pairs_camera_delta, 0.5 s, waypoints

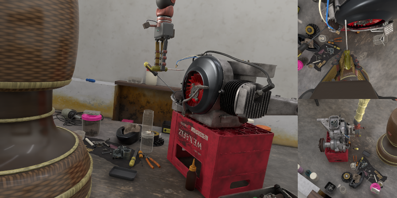R 54 -143 956, -6 99 11, 37 13 -92, 20. Camera 538, 10 -98 -18

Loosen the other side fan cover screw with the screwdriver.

position x=+3 y=-4 z=+22 rotation rx=+4.3 ry=+0.1 rz=+1.7 grip=-20
